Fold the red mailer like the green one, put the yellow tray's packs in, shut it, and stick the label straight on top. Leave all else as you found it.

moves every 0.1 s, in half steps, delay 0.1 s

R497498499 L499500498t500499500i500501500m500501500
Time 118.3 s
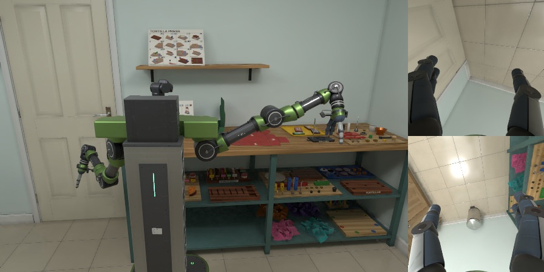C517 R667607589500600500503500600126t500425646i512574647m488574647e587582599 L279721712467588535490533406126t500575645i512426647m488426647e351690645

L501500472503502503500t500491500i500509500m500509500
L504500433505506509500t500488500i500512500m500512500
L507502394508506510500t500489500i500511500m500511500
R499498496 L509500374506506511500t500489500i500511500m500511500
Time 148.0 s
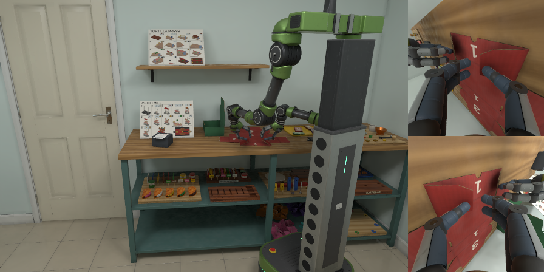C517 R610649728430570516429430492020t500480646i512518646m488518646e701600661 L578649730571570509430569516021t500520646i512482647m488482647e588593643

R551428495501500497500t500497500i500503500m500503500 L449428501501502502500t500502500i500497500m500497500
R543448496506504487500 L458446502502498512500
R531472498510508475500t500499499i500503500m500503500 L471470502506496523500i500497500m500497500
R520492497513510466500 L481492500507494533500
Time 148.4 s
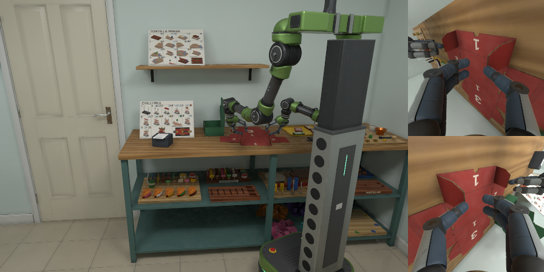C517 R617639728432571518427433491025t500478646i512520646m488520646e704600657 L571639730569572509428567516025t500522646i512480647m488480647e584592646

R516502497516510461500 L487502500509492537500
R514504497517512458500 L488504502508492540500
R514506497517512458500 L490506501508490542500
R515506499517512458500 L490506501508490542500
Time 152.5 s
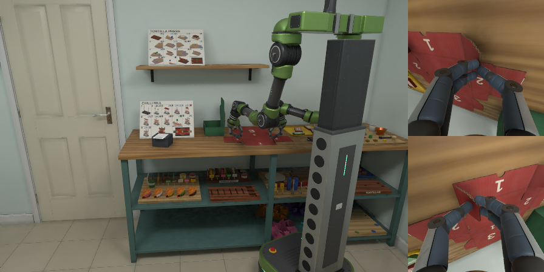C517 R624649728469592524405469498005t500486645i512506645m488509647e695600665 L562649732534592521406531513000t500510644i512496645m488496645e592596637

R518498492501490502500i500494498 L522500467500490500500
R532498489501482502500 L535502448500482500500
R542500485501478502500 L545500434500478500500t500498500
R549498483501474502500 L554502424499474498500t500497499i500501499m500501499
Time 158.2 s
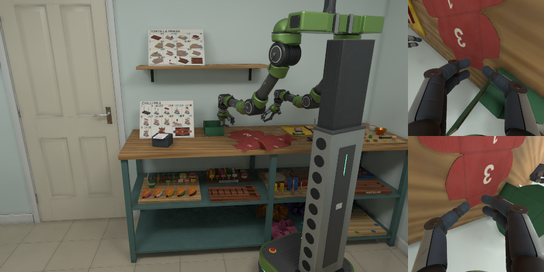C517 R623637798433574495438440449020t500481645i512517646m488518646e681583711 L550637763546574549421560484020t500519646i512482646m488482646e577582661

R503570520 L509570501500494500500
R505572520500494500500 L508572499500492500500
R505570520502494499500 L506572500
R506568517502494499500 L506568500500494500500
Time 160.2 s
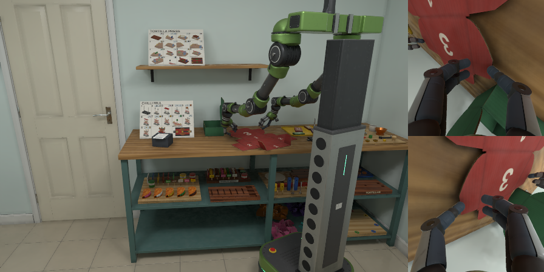C517 R620650802434575492440441445030t500470648i512517646m488518646e678577718 L556650767543575551422559479030t500529647i512482646m488482646e580581663

R422476453t500515496 L580478540t500485497
R417504451t500513497 L585502544t500488497
R420528452 L580526542t500495499
R427546456t500500501 L570542537t500499500
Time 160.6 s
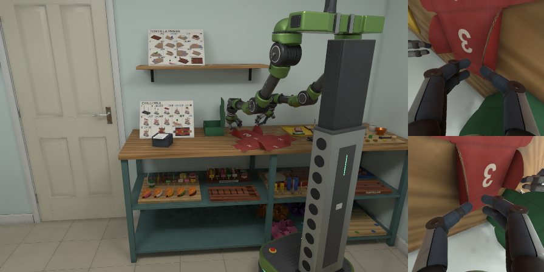C517 R610644797434574492441441445013t500487643i512517646m488518646e674578715 L566645772543574551422559479015t500514644i512482646m488482646e584580666

R444564460t500495503 L559558528t500501500
R460572470t500490504 L543566519t500502501
R476558481t500488504 L527554510t500504501
R488536489t500488503 L514534504t500505502
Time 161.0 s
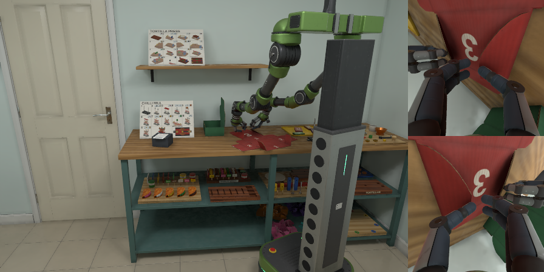C517 R599652791433574491441440445010t500490643i512518646m488518646e669576715 L576653778544574551423560480013t500512643i512482646m488482646e586576672

Rt500491502 Lt500506502
R501504496t500490502 L501500497t500506502
R508486499t500489503 L493484492t500508502
R521466505t500489503 L483464487t500508502
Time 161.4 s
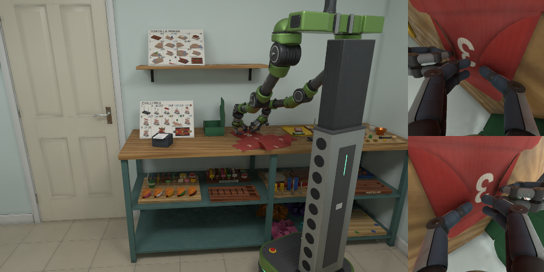C517 R598656790433574491441440445015t500485644i512518646m488518646e667574716 L578656779543574552422560480015t500514644i512482646m488482646e586574675

R532448512t500489503 L470448481t500508502
R537436515 L467436478
R539430516t500497501 L465432474
R546430516498498501500t500500501 L460430470499500498500
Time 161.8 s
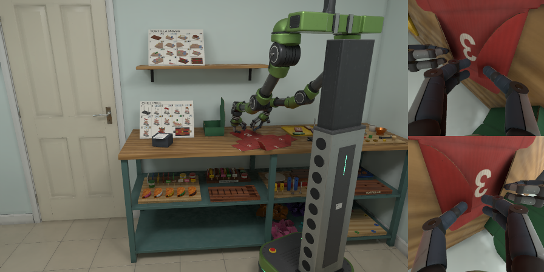C517 R602651792433574491441440446026t500475647i512518646m488518646e671578714 L574650777543574551422560480023t500522646i512482646m488482646e586578670

R572450517493498505500t500503500 L444448450501502491500t500499500
R601476518486496509500t500506498 L429476423500504483500t500497499
R621504502482494510500t500506498 L430506397499506479500t500496499
R628524483482494508500 L444524382497506480500
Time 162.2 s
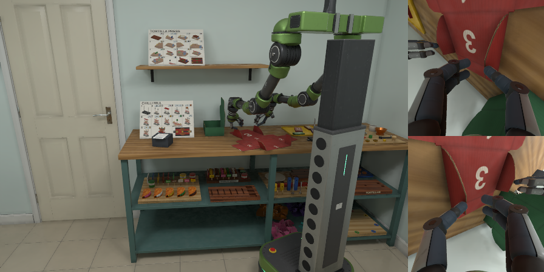C517 R611642795432573489442438447024t500476647i512518646m488518646e676579714 L566642770546572551424562480023t500522646i512482646m488482646e583582664

R622540455482496504500 L473538374494504483500
R613550435485498499500 L495548370492502488500
R606556421488500496500 L509556370488500491500
R595554420490500495500 L513556375490500495500
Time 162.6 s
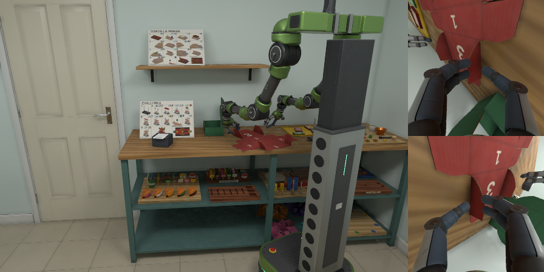C517 R630647791430569480446431452020t500480646i512518646m488518646e685584711 L560647752554569548430569480020t500519646i512482646m488482646e582589651

R570540440492500496500 L510542408492500496500
hold
R516510486
hold
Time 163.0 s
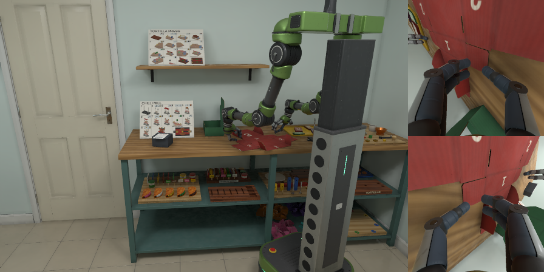C517 R643654781431569477444430455020t500480646i512518646m488518646e691590702 L562654736556570545432570477020t500519646i512482646m488482646e586594640

hold
hold
hold
hold
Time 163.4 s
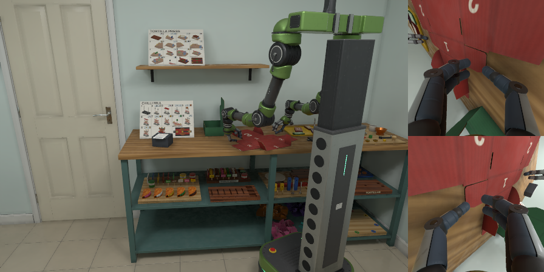C517 R643655781432569477444430455020t500480646i512518646m488518646e691590702 L562655736556570545432570477020t500519646i512482646m488482646e586594640

R501496496 L501498496
R501496496 L502496495
R501496496
hold
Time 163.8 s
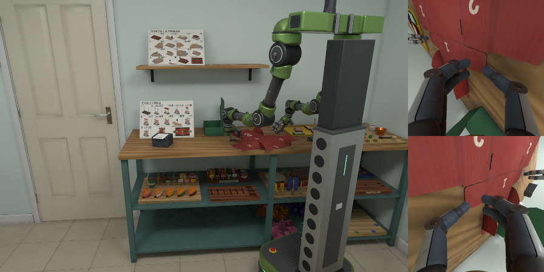C517 R643655780432569477444430455020t500480646i512518646m488518646e691590702 L562654735556570545432570477020t500519646i512482646m488482646e586594640

L501498497
hold
hold
R502512493500502500500 L505514502500502500500
R502524487500504500500 L509524507500504500500
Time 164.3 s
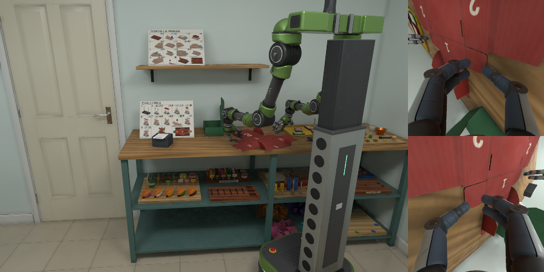C517 R643654780432569477444430455020t500480646i512518646m488518646e691590701 L562654735556570545432570477020t500519646i512482646m488482646e586594639

R497526484 L516524509
R490516484 L518516510
R487506488 L518506509
R487502488 L515502505
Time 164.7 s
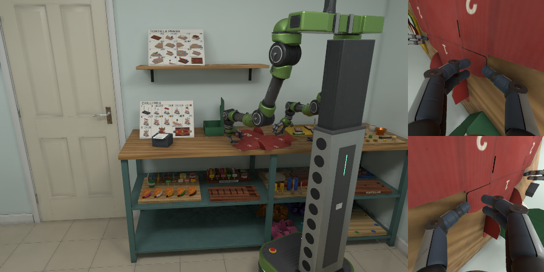C517 R643658778431569478443430456019t500482645i512518646m488518646e691591700 L564658737557570544432570478020t500519645i512482646m488482646e586594641

R488500491 L512500504
L511500502
R489490493498500501500 L512490504
R488478491t500502500 L512478504
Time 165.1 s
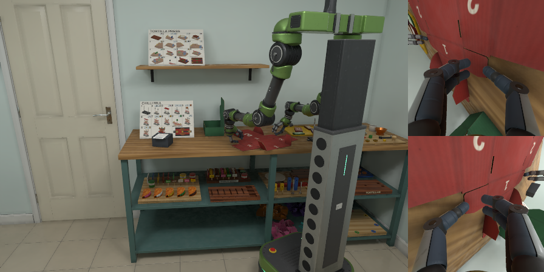C517 R642657778432570479443431456022t500479646i512518646m488518646e691591699 L565657737556570544431569477022t500521645i512482646m488482646e586594641

R486460490t500503500 L515460505t500497500
R481446488t500506499 L520446508t500494499
R470436481t500509498 L532436512t500491498
R457434473t500510498 L545434518t500489498
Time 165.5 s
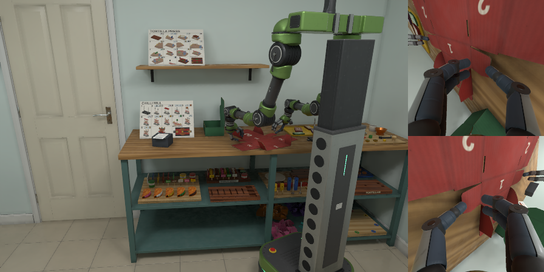C517 R641652777432571479442431456026t500474647i512518646m488518646e691592698 L566652738556571544431569477027t500526647i512482646m488482646e587594641

R439442464t500511497 L563442529t500488498
R423456455t500510498 L580456536t500490498
R416476453 L587474542t500495499
R411494451 L592494544t500499500
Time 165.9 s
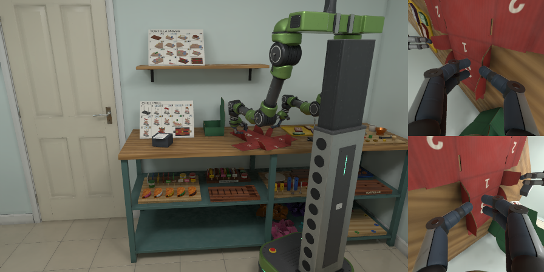C517 R632643773432570479442431456014t500486644i512518646m488518646e689592696 L574643742556570544431569478014t500513644i512482646m488482646e589594642

R413520452t500499501 L589520543t500502501
R420544454t500497501 L583544539t500503501
R436568461t500496501 L566568532t500504501
R451580470t500495501 L551580525t500505501
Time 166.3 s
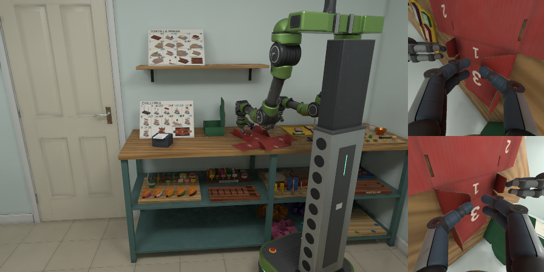C517 R619646766432570478443430456015t500486644i512518646m488518646e686593693 L588646749557570544432569478015t500514644i512482646m488482646e592593645

R471566483t500495501 L531566515t500505501
R487538492t500496501 L515538505t500505501
R507492502t500497501 L494492494
R524456509t500496501 L478456485
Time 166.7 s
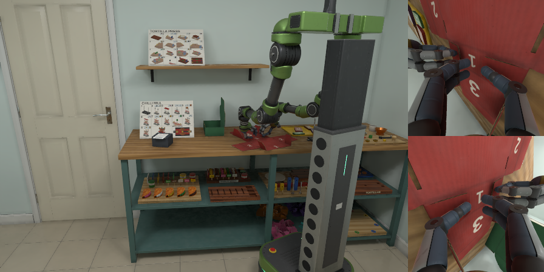C517 R614655763432569478443430457018t500483645i512518646m488518646e684593692 L593655752557570544432570478018t500517645i512482646m488482646e593592648

R536434517t500496501 L465436478t500503501
R543428519t500498501 L458428477t500502501
R546426522 L455426473
R552428522501500497500t500501500 L451428468t500499500
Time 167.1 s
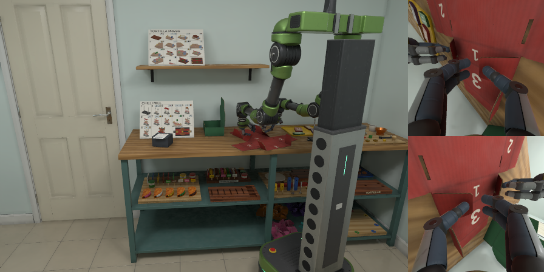C517 R619646766432570478443430457022t500479646i512518646m488518646e685593692 L588646749557570544432570478022t500521646i512482646m488482646e592593646

R569448522505502485500 L440442449
R589474520511504471500t500502499 L429462423
R610498512513506459500 L421480402
R622514504515506457500 L425490388
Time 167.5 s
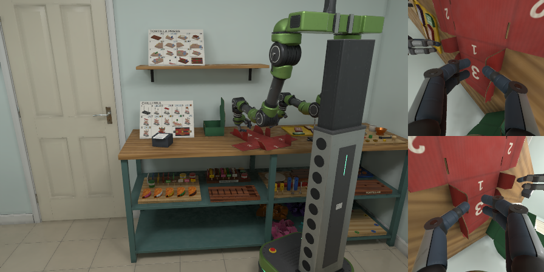C517 R630639770437576481437437455020t500480646i512518646m488518646e687593693 L578638741557570544432569478021t500520646i512482646m488482646e591594642

R629528487512506462500 L450500380
R632542471510504467500 L479512372
R633552458506504475500 L509520370
R633556451505502477500 L528526367
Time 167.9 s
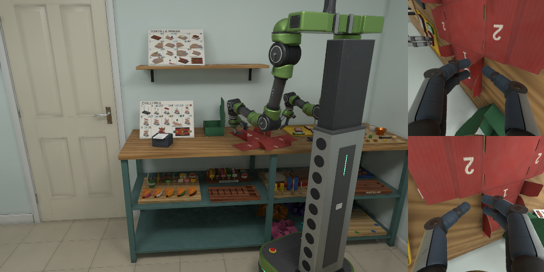C517 R650644768454588488424454454020t500481645i512518646m488518646e691596687 L570638723557570544432570478021t500520646i512482646m488482646e592598629

R633558449504502480500 L539528368
R625554452504502480500 L541530369
R591540464503502484500 L541530369
L539528376
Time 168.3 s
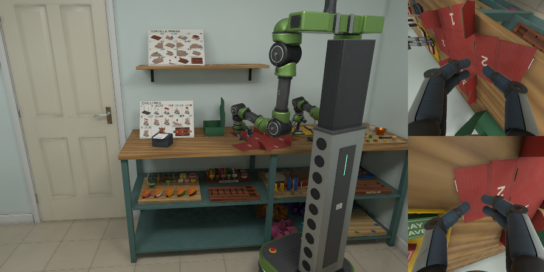C517 R671653761463592491419463454020t500481645i512518646m488518646e697599675 L576643703557570544432570478021t500520646i512482646m488482646e602600612

L529520407
hold
hold
hold
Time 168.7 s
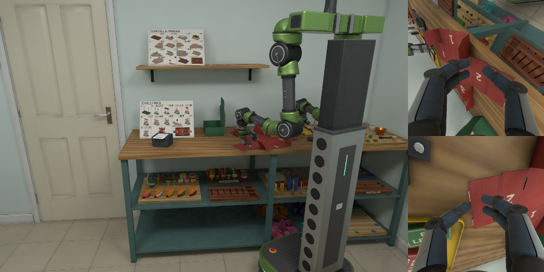C517 R675655759466594491418466454020t500481645i512518646m488518646e698599672 L580646689557570544432570478021t500520646i512482646m488482646e611599599

hold
hold
R500510500 L498494494
R497522503 L496490495
